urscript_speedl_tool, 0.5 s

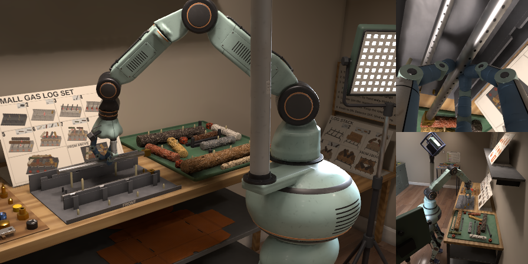R -283 549 1439, -9 99 13, -61 -16 78, 10, tips 0 -19 146, 6 8 142, -5 8 143. Base. Camera 636, 1 30 95, 100 -3 0

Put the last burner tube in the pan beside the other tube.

speedl(in_tool([0.023, -0.008, 0.061, 0.00, 0.00, 0.00]), a=5)
rq_move(255)
set_thumb([0.000, 0.000, 0.000])
set_index([0.000, 0.000, 0.000])
set_middle([0.000, 0.000, 0.000])
set_base([0.000, 0.000, 0.000])
